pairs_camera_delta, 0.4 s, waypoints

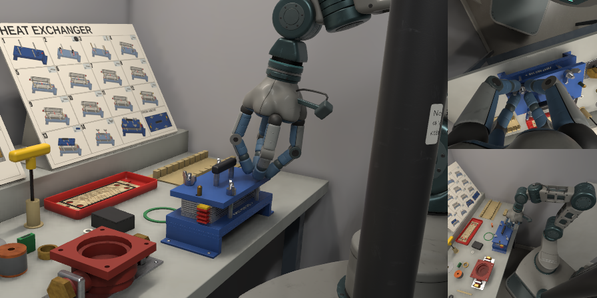R 63 31 906, -23 94 26, -97 -22 -5, 16, tips 0 -18 157, 19 0 158, 0 17 158, -18 0 158. Base. Camera 369, 5 -96 -26

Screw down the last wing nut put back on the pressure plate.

position x=+1 y=+1 z=+0 rotation rx=-11.6 ry=+47.9 rz=+13.0 grip=-1 thumb thumb_x=+0 thumb_y=+0 thumb_z=+0 index index_x=-2 index_y=+0 index_z=-1 middle middle_x=+0 middle_y=+0 middle_z=+0 ring ring_x=+1 ring_y=+0 ring_z=+0 | base forward=+0 left=+0 turn_left=+0.0
